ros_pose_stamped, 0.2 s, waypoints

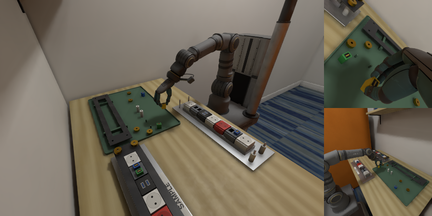R 501 43 90, 0 0 -100, 99 -17 0, 16, tips 13 26 104, 17 54 105, 3 54 105. Base. Camera 790 554 453, -40 -73 -55, -87 50 -3
pose: {position: {x: 0.5006, y: 0.0428, z: 0.0896}, orientation: {x: 0.763, y: 0.646, z: 0.000, w: 0.001}}
gripper: {position: 0.0156}
thumb: {thumb_x: 0.0128, thumb_y: 0.0258, thumb_z: 0.1044}
index: {index_x: 0.0172, index_y: 0.0541, index_z: 0.1050}
middle: {middle_x: 0.0030, middle_y: 0.0538, middle_z: 0.1051}
base: {forward: 0.0000, left: 0.0000, turn_left: 0.000}

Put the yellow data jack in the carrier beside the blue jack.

pose: {position: {x: 0.4633, y: 0.1049, z: 0.1009}, orientation: {x: 0.746, y: 0.666, z: -0.001, w: -0.003}}
gripper: {position: 0.0008}
thumb: {thumb_x: 0.0138, thumb_y: 0.0361, thumb_z: 0.1015}
index: {index_x: 0.0170, index_y: 0.0474, index_z: 0.1032}
middle: {middle_x: 0.0033, middle_y: 0.0501, middle_z: 0.1040}
base: {forward: 0.0001, left: 0.0000, turn_left: 0.000}
